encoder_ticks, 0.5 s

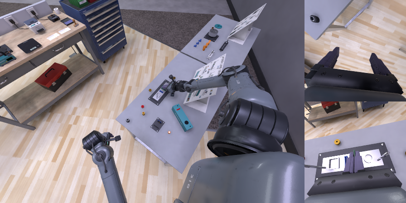R joints -8 68 -42 72 10 1 -101, 415 -618 51, 73 -7 -68, -11 -99 0, 5. L joints 16 -9 -32 84 16 -101 51, 465 -9 147, -1 -5 -100, -56 83 -3, 94. Torso joints 631. Base. Camera 194 -56 896, 24 -40 -88, -86 -52 0
1957,2821,1570,2870,2164,2060,897,5,2225,1944,1689,3005,2225,893,2633,94,631,0,0,2048

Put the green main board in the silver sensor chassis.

1955,2821,1570,2871,2167,2060,897,0,2224,1945,1689,3006,2225,892,2633,94,630,0,0,2048
